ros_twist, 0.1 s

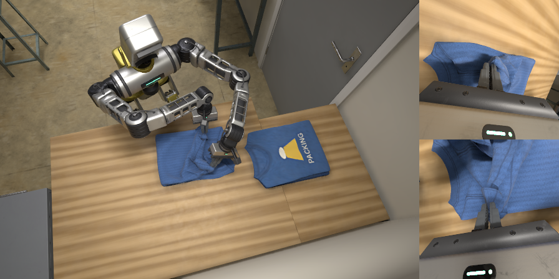R 399 87 70, 28 -17 -95, -37 -93 6, 6. L 561 27 69, 9 -52 -85, -38 -81 45, 3. Base. Camera 819 -211 1223, -29 23 -93, 57 82 3

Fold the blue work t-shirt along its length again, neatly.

right_twist: {linear: {x: 0.015, y: 0.036, z: -0.053}, angular: {x: -0.03, y: 0.05, z: -0.01}}
right_gripper: {position: 0.003}
left_twist: {linear: {x: 0.015, y: 0.036, z: -0.052}, angular: {x: -0.02, y: 0.03, z: 0.00}}
left_gripper: {position: 0.003}
cmd_vel: {linear: {x: 0.000, y: 0.000}, angular: {z: 0.00}}
